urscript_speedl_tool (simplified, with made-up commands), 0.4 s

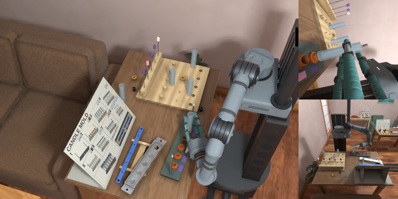R 191 1373 980, -13 1 99, -49 -87 -6, 42. Base. Camera 1498, -1 78 62, 100 1 0

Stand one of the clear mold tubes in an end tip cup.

speedl(in_tool([0.014, -0.021, 0.001, -0.01, 0.00, 0.00]), a=5)
rq_move(187)
set_base([0.000, 0.000, 0.000])
